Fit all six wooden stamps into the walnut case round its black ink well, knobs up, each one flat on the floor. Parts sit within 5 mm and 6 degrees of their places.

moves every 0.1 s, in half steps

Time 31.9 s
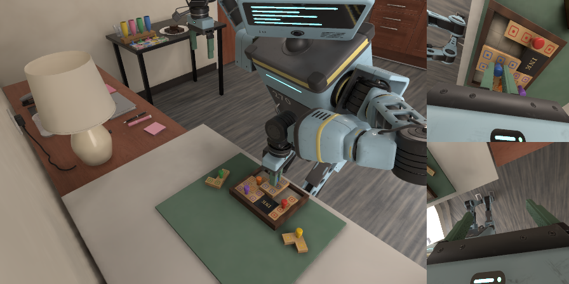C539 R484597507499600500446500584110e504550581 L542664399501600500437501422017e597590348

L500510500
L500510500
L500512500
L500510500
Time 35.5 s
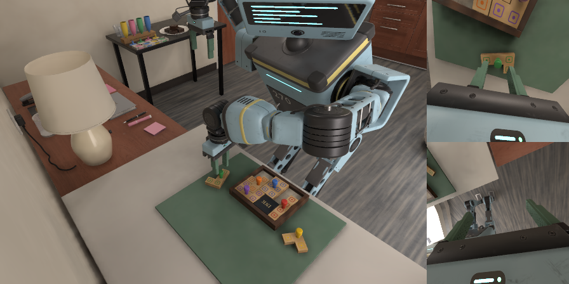C539 R484596507499600500446500584110e504550581 L499663415500600499434500425040e557590368

L500532500
L499532498
L499524498e498504501
L500514500500500500460
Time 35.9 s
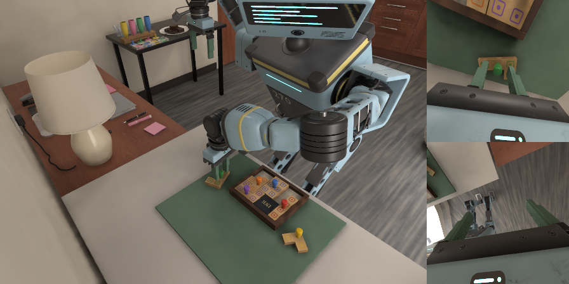C539 R484596507499600500446500584110e504550581 L499669415501600499434500425040e556593368

L500506500
L502506499
L500502500
hold
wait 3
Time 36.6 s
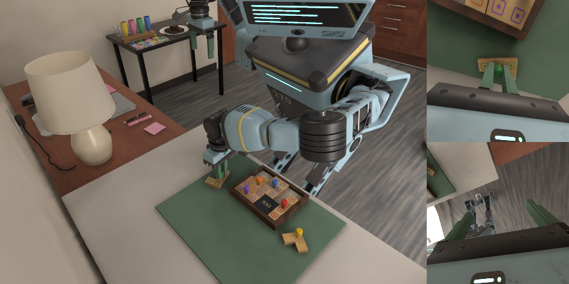C539 R484597507499600500446500584110e504550581 L499671415500600499434500425017e556593368

L500484500
L500466500500498500500
L506446498500492500500
L512436497500484500500
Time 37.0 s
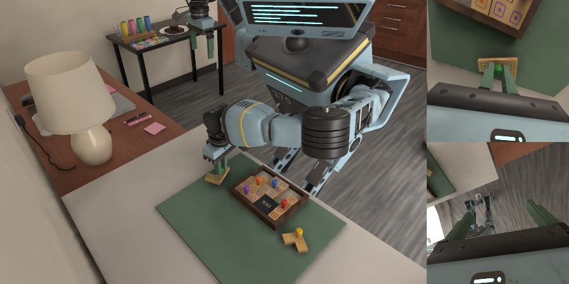C539 R484597507499600500446500584110e504550581 L500664415500600499436500423017e557590368

L518440490500472500500
L528456488500460500500
L535478485500446500500e533476484
L540494482502434499500e538480480
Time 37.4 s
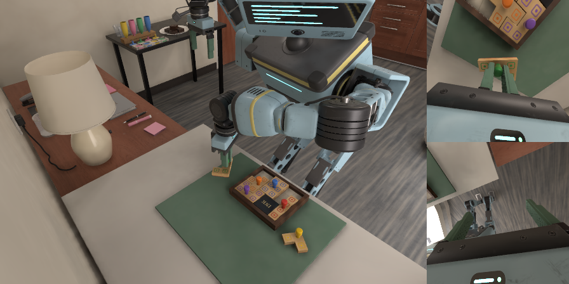C539 R484597507499600500446500584110e504550581 L505654412500600499461499408017e564583365

L548500478502426499500e542482479
L551500476500418500500
L555500475500412500500
L557500473500408500500
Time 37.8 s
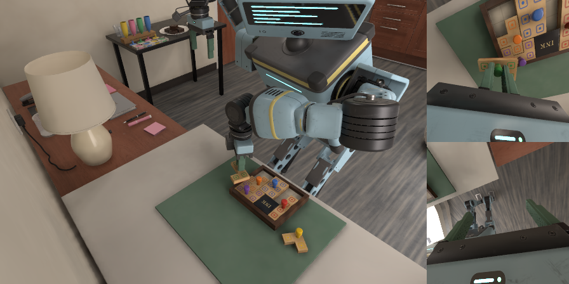C539 R484596507499600500446500584110e504550581 L517654407500600500522500402017e574580359

L559500472499404498500e556484479
L560500472501402498500e559482482
L560500472502404499500e564502477
L559500472500406500500e565518472
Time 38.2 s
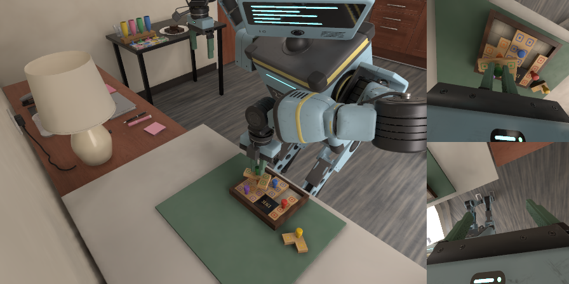C539 R484597507499600500446500584110e504550581 L530654401500600500582500442017e588578354

L557500473499410498500e562522475
L553500474499414498500e560528478
L547500476499422498500
L543500477500430500500
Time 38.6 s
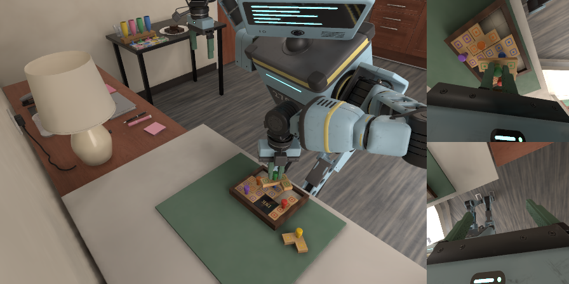C539 R484597507499600500446500584110e504550581 L540654396500600500600500497017e601583350

L536500481500440500500
L531500485499452498500e537524491
L520498490499466498500
L513500494500480500500
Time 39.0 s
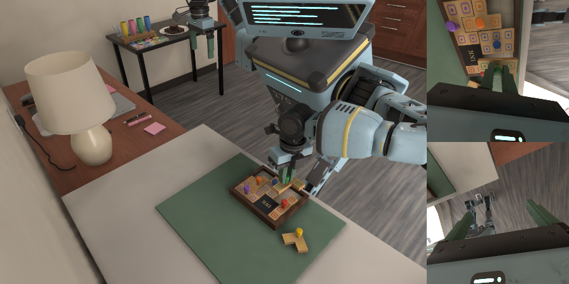C539 R484596507499600500446500584110e504550581 L548654392501600500592500540017e610587348

L506500498500490500500
hold
hold
L500508500
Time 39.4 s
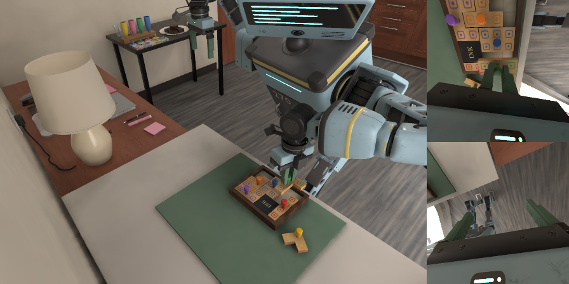C539 R484596507499600500446500584110e504550581 L549654392501600500590500544017e611587348

L500518500500502500500
L500526500
L500530500
L500530500
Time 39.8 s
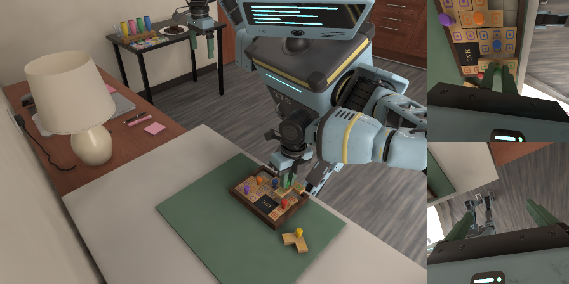C539 R484597507499600500446500584110e504550581 L549659391501600500590500544017e610590347

L500526500
L501518502
L500514500
L500512500
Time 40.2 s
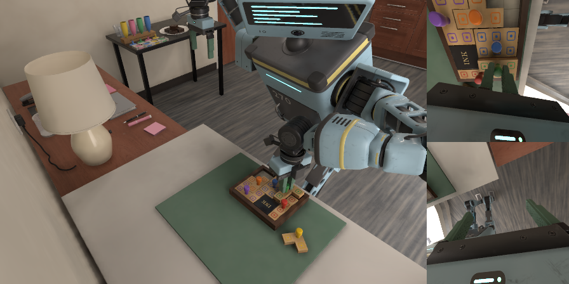C539 R484596507499600500446500584110e504550581 L549664392501600500590500544017e609592347

L500512500
L500510500
L500510500
L500508500
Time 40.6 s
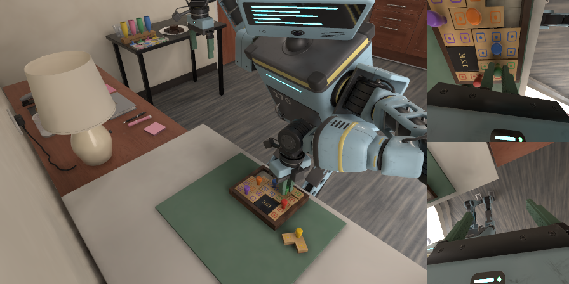C539 R484596507499600500446500584110e504550581 L549667392501600500590500544017e609593347

L500506500
L500504500
hold
hold
L500502500500500500512
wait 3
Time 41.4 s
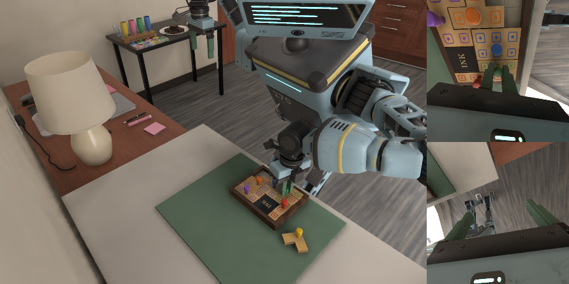C539 R484597507499600500446500584110e504550581 L549667392501600500590500544017e608593347

hold
hold
hold
hold
L500484500
